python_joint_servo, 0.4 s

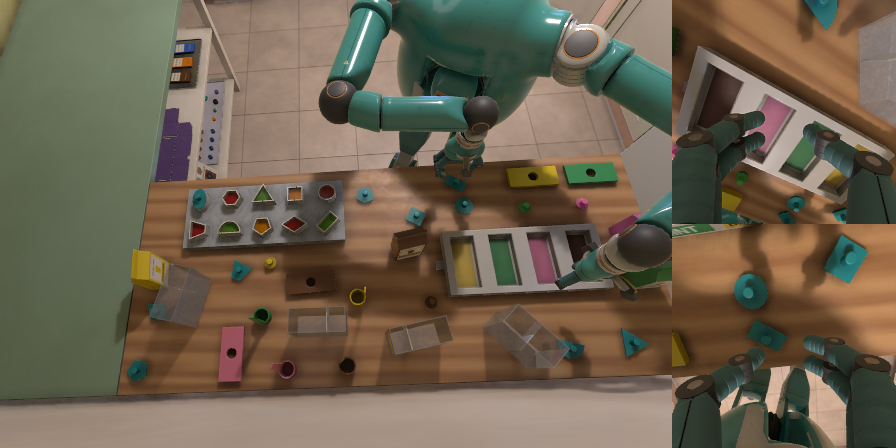R joints 103 20 -68 108 -91 96 -5, 311 90 952, 1 0 -100, 41 -91 0, 37, tips 0 -28 146, 12 27 147, -12 27 147. L joints 84 88 -62 94 -81 92 -9, 477 415 986, -2 1 -100, 81 -58 -2, 37, tips 0 27 145, 12 -26 146, -12 -26 146. Torso joints 454. Base. Camera 855 68 1841, -30 -20 -93, -44 90 -6
right.servo_j([1.799, 0.353, -1.187, 1.884, -1.586, 1.669, -0.094])
right.gripper.move(0.037)
right.move_thumb(0.000, -0.028, 0.146)
right.move_index(0.012, 0.027, 0.147)
right.move_middle(-0.012, 0.027, 0.147)
left.servo_j([1.464, 1.538, -1.081, 1.642, -1.418, 1.613, -0.156])
left.gripper.move(0.037)
left.move_thumb(0.000, 0.027, 0.145)
left.move_index(0.012, -0.026, 0.146)
left.move_middle(-0.012, -0.026, 0.146)
torso.move(0.454)
base.move(0.000, 0.000, 0.000)

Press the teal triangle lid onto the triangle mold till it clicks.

right.servo_j([1.769, 0.281, -1.250, 1.889, -1.652, 1.628, -0.038])
right.move_thumb(0.000, -0.027, 0.145)
right.move_index(0.012, 0.027, 0.146)
left.servo_j([1.396, 1.537, -1.087, 1.339, -1.444, 1.578, -0.463])
left.move_index(0.012, -0.027, 0.146)
